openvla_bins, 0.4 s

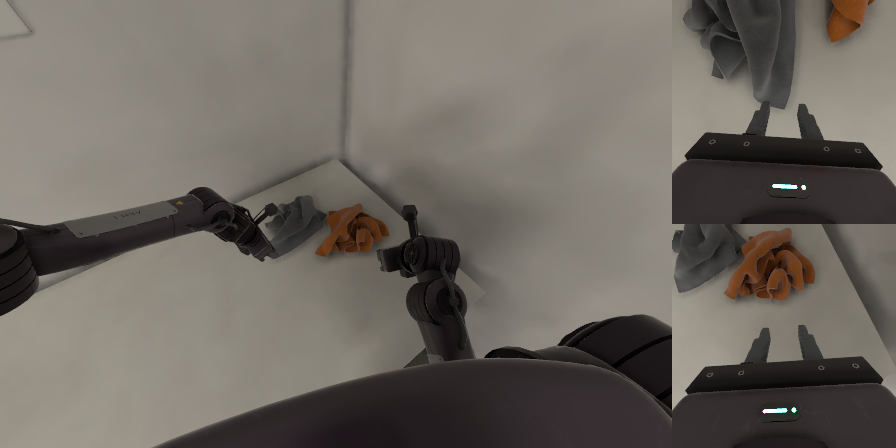R 136 76 639, -14 10 98, 97 -20 16, 40. L -196 75 763, 19 36 91, 62 68 -40, 40. Base. Head -15 52. Camera 1511, 0 -61 -79

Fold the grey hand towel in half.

128 128 128 128 128 128 93 130 127 133 130 135 133 92 128 128 128 128 128
